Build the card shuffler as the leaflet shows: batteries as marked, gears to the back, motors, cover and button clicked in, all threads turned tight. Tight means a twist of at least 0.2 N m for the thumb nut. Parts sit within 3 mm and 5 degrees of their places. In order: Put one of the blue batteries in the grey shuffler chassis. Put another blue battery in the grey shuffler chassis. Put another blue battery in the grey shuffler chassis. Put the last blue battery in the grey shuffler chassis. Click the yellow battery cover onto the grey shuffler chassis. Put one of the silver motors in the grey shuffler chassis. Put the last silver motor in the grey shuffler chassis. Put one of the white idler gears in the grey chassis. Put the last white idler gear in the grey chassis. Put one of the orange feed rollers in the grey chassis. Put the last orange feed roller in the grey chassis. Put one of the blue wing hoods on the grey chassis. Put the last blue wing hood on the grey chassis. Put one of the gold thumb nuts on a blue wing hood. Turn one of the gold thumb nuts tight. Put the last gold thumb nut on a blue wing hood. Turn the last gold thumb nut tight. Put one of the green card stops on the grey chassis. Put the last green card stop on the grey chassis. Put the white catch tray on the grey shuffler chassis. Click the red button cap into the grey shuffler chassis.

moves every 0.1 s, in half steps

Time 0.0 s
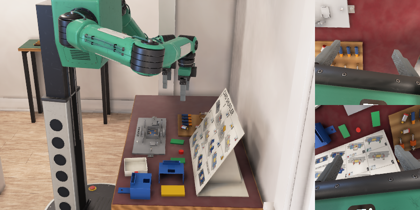C524 R529660636499600499518501598110e492592553 L512680727500600501519499598110e478655808

R497498499 L497498499
R497494499 L497494499
R497480499e501484502 L498480501e502482499
R498464501e501466502 L498464501e502464499
R498450501e501454502 L497450499e504456498
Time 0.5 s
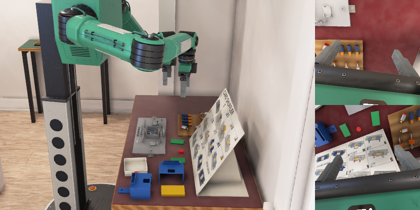C524 R529654636499600499518501598110e492588552 L512675727500600501519499598110e479651808

R496446500e501454502 L497446499e507458495
R497450499e500456500 L500450500e505458496
R498458501e501460502 L497458499e502458499
R498458501e501460502 L497458499e502458499
R497460499e501460502 L497460499e502460499
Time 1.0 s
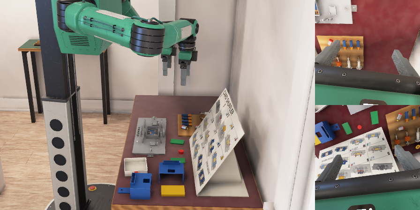C524 R529642636499600499518501598110e492576553 L512662727500600501519499598110e479640808

R497470499e501466502 L498470501e497462499
R497484499e501482502 L498486501e496476500
hold
hold
hold
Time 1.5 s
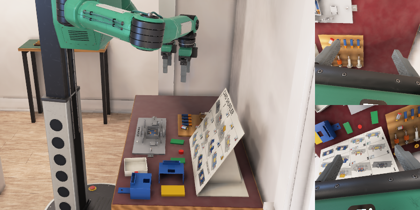C524 R529639636499600499518501598110e492571553 L512660727500600501519499598110e478635808

L497496499
hold
B498493495
B495481487
B492468477
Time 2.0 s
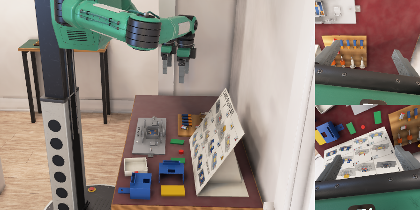C524 R526639630499600498521502598110e488571548 L511660721500600500522500598110e479635804

B489457469
B486448462
B485443459
B484440456
B483440456
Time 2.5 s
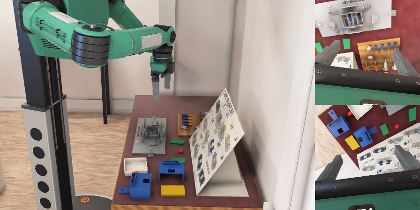C524 R502639585499600499535501594110e455571513 L501659678500600501536499593110e482635768

B484445459
B487450463
B490460471
B493471479
B496485489
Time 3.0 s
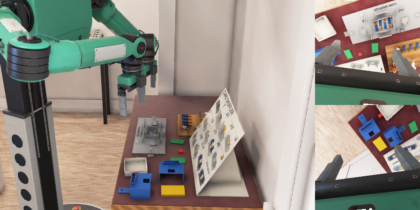C524 R479639555500600500545500589110e423571488 L488659648500600501546499589110e480635737

hold
hold
hold
hold
hold
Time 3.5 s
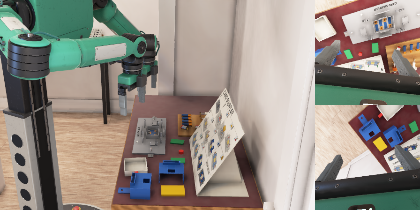C524 R480639557499600499545501589110e421571487 L489660649500600500546500589110e479635736

hold
hold
hold
hold
hold
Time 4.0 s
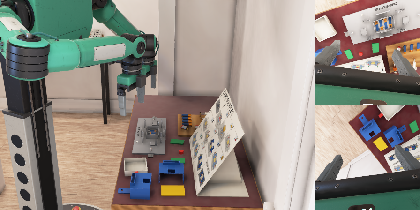C524 R480639556499600499545501589110e421571487 L489660648500600500546500589110e479635736

L497482499e519486498
L500470500500502500500e537468504
L514480511497510499500e535448526
L531500526496520500500e524434551
L552530545494534501500e504426570
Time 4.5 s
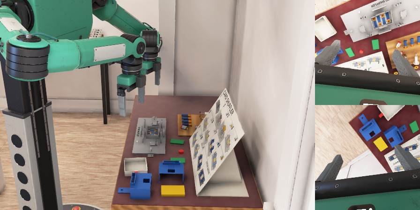C524 R480639556499600500545501589110e421571487 L493657652500600499555501583110e486625741

L567556558494546501500
L575572568494552501500
L578576569496552500460
L578580569499554498460
L577582567501554497463
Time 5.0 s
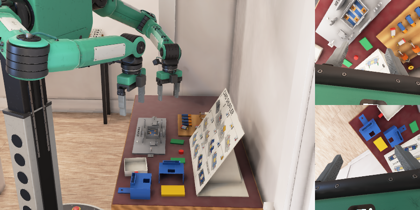C524 R480639557499600499545501589110e421571487 L515678669497600496588505548067e482609756

L575582568501554497500
L573582566503552497500
L570582565505550496500
L565580559504546494500
L547566543504536494500
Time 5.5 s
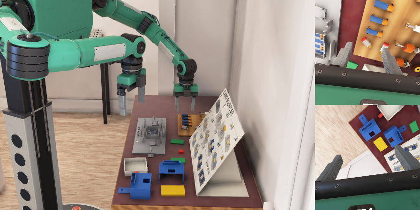C524 R480639557499600499545501589110e421571487 L534700686498600499600502506062e483610756

L530548528502524495500
L515532513503512497500
L504522505501506497500
L499512498
L497506499
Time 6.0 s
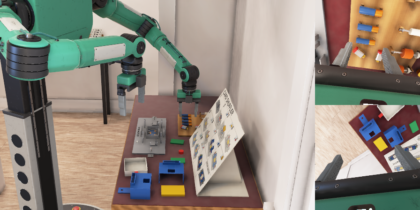C524 R480639556499600499545501589110e421571487 L538708688500600500600500497062e483613753

hold
hold
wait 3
L495494498
hold
hold
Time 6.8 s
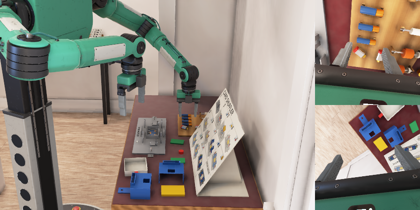C524 R480639557499600499545501589110e421571487 L537707688500600500600500497062e483613753

hold
L496512495500498500500
L493528494
L493536494500498500500
L496536495
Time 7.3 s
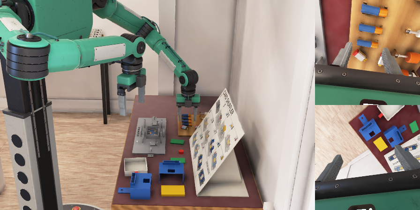C524 R480639557499600499545501589110e421571487 L537714687500600500600500498062e482616751

L497526497
L496516500
L498506501
L497502499500500500460
L497500499500500500460
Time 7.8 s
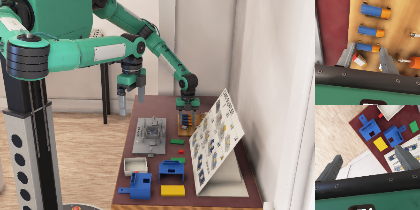C524 R480639557499600499545501589110e421571487 L537717687500600500600500498048e482619750

L497498499500500500460
L497498499500500500490
L497496499500500500490
L497484499500500500490
L495468498
L477446488499500498500
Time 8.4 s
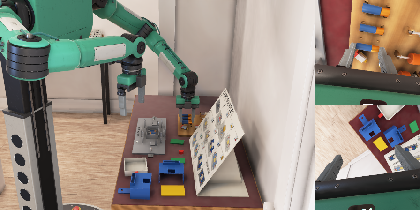C524 R480639557499600499545501589110e421571487 L536713687500600500600500498047e482618751

L455434476
L425442463
L405458456500502500500
L389476457
L389490461
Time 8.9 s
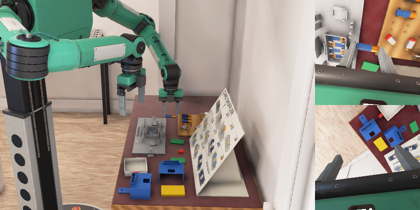C524 R480639556499600499545501589110e421571487 L513702677501600500600499497047e479612757

L395506469
L405518478
L431526487
L459526492501500502500
L481522497
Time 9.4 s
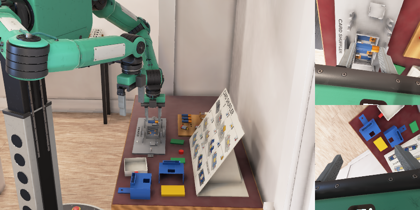C524 R480639556499600499545501589110e421571487 L495707673500600500600500497047e474617757

L491518500
L496510500
L497504499
L498500501
hold
hold
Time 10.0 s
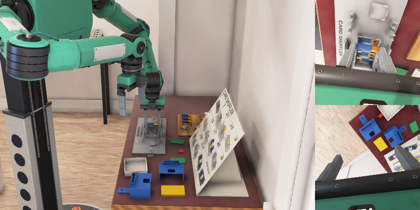C524 R480639556499600499545501589110e421571487 L495710673500600500600500497047e474619756

hold
hold
hold
L498500501
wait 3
L500512500
L500524500
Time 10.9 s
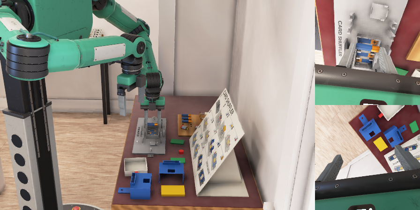C524 R480639556499600499545501589110e421571487 L495711673500600500600500497047e473619756

L499524498
L497518499
L498512501
L498506501
hold
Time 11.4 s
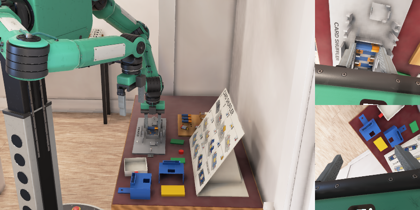C524 R480639556499600499545501589110e421571487 L495715673500600500600500497047e473621755

hold
L498502501500500500510
L498502501500500500508
hold
hold
L497496499
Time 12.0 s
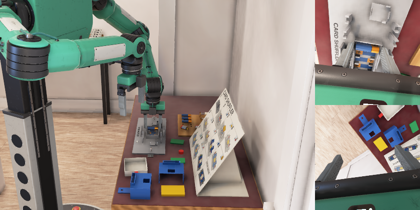C524 R480639556499600499545501589110e421571487 L495716673500600500600500497055e473622755

L497486499
L497478499
L498482501
L498490501
hold
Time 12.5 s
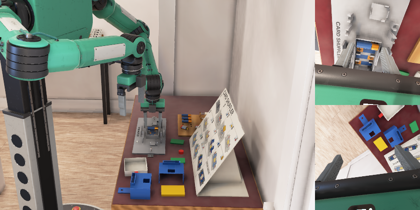C524 R480639556499600499545501589110e421571487 L495713673500600500600500497055e473620756

hold
L497498499500500500469
hold
hold
hold
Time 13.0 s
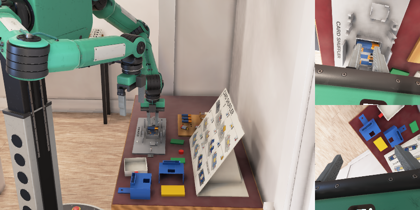C524 R480639556499600499545501589110e421571487 L495713673500600500600500497024e473620755

L498500501
L498508501
L497518499
L497522499
L498522501
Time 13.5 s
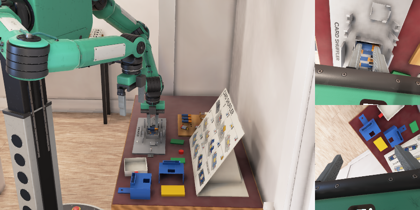C524 R480639556499600499545501589110e421571487 L495716673500600500600500497024e473622755

L498524501
L498524501
L498524501
hold
hold
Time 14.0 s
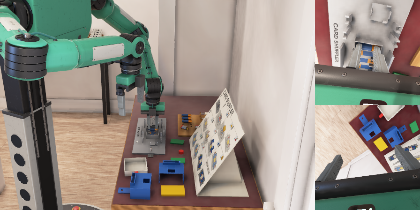C524 R479639556499600499545501589110e421571487 L495717673500600500600500497024e472622754

hold
L498512501
L498498501
L498484501
L501466502
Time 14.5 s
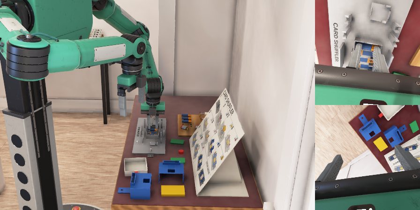C524 R480639556499600499545501589110e421571487 L495716673500600500600500497024e473622755

L515444509
L537430521499500498538
L568442536
L591464548
L603484556
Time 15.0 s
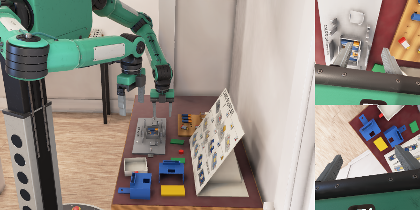C524 R480639556499600499545501589110e421571487 L509702680500600500600500497062e477610760

L604498557
L595508557
L584512553
L565512539
L542512527
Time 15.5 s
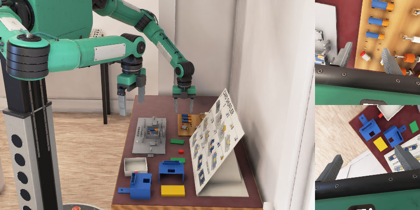C524 R480639557499600499545501589110e421571487 L533705694500600499600500497062e481607759

L522510515
L509508507
L501508502
L498506501
hold
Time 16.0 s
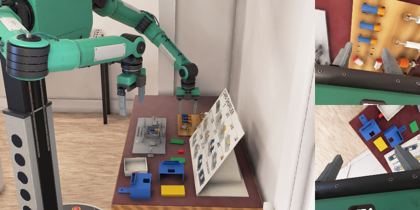C524 R480639557499600499545501589110e421571487 L537707696500600499600500497062e481609757

hold
hold
L497514497
L497528497
L497536497
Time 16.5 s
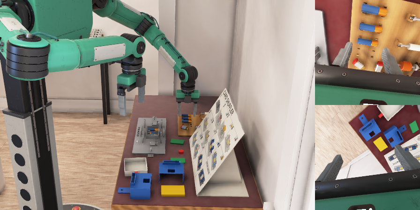C524 R480639557499600499545501589110e421571487 L537712696500600499600500497062e481611756

L499534498502500499500
L497526497
L497516499
L497508499
L497504499500500500460
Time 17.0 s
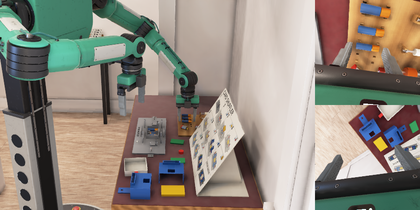C524 R480639557499600499545501589110e421571487 L537718696500600500600500497062e481615753

L498500501500500500460
L498498501500500500460
L498498501500500500490
L497494499500500500490
L497480499500500500490
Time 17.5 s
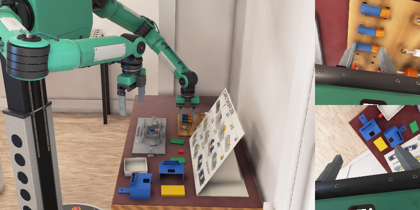C524 R480639557499600499545501589110e421571487 L537717696500600500600500497047e481615753

L493464494
L475450472
L451442447503500501500
L428450429
L412466418
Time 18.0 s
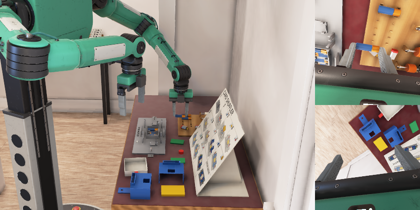C524 R480639556499600499545501589110e421571487 L525705684500600501600500497047e481612756

L402482416
L399494420
L398504427498500501500
L402510436
L425514452
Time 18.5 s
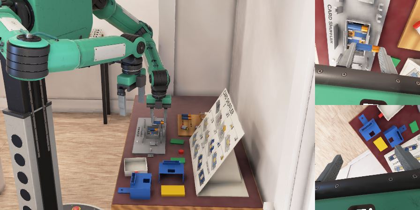C524 R480639556499600499545501589110e421571487 L500705666500600501600500497047e477621751

L446518467497500499500
L470518482
L486516493
L494512501
L496506502
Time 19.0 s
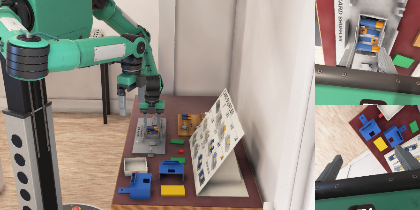C524 R480639556499600499545501589110e421571487 L494710662500600500600500497047e475626749

hold
hold
L498512501
L501526502
L499526503
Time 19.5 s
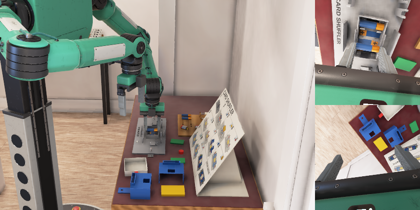C524 R480639556499600499545501589110e421571487 L495714663500600500600500497047e474628748

L499518503
L498510501
L498506501
hold
hold
L498504501500500500510
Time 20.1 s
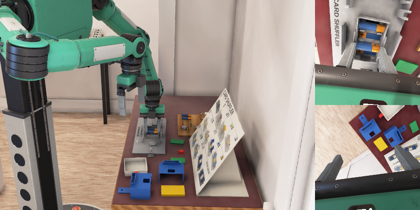C524 R480639556499600499545501589110e421571487 L495715663500600500600500497047e474629748

L498504501500500500508
hold
hold
L496502502
L496492502
L498482501
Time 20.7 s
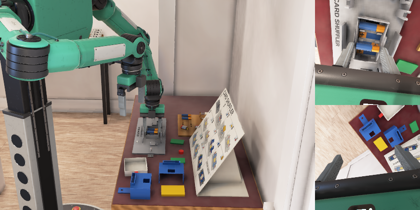C524 R480639556499600499545501589110e421571487 L495715663500600500600500497055e474628748

L500482500
L497490499
L497496499
hold
L498498501500500500469
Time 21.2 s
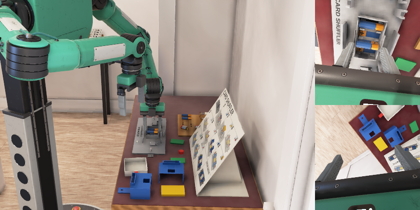C524 R480639556499600499545501589110e421571487 L495713663500600500600500497055e474627748

hold
hold
L497498499
L497500499
L497508499
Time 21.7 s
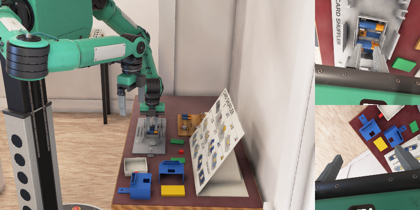C524 R480639556499600499545501589110e421571487 L495713663500600500600500497024e474627748

L498516501
L498522501
L498522501
L498524501502500499500
L498524501
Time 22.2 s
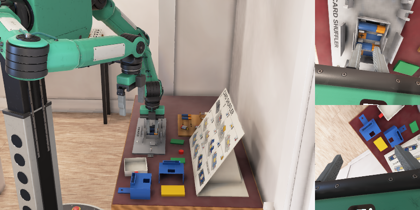C524 R479639556499600499545501589110e421571487 L495717663500600500600500497024e473629747

L498524501
hold
hold
hold
L498512501
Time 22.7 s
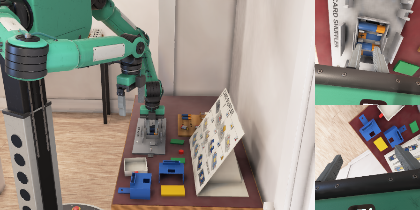C524 R479639556499600499545501589110e421571487 L495717663500600501600500497024e474629747

L498498501
L498480501
L502460505
L522444525
L547440552498502501538
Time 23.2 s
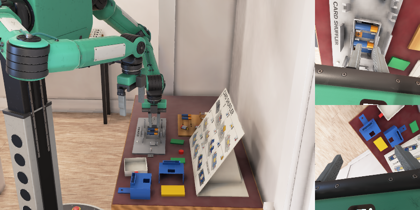C524 R480639556499600499545501589110e421571487 L498708666500600500600500497028e475625750

L570454576499502503500
L585472590
L592486595
L593494597
L591500593
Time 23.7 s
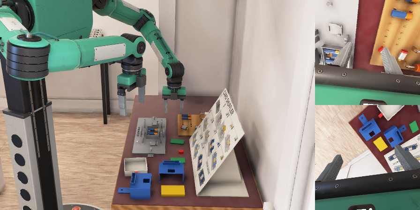C524 R480639557499600499545501589110e421571487 L522703690498600499600502496062e479607760

L584504588501500497500
L571506572
L551510552501498497500
L529512531
L511512515
